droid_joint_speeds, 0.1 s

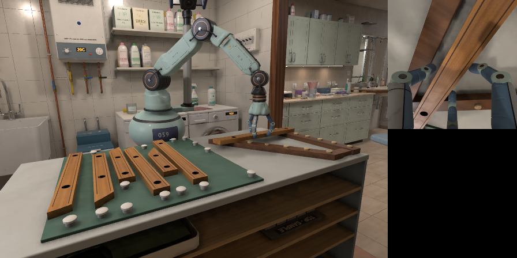R joints -37 45 90 -4 42 40, 443 340 42, 0 0 -100, 100 0 0, 73, tips 0 -44 147, 38 22 147, -38 22 147. Torso joints 317. Base. Camera 1226 -371 294, -88 42 -21, 44 90 -3

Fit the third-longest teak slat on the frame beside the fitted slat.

[0.00, -0.23, 0.04, 0.02, 0.19, -0.02, 0.50, 0.000, 0.000, 0.000, 0.000, 0.000, 0.000, 0.000, 0.000, 0.000, 0.000, 0.000, 0.000, 0.00]
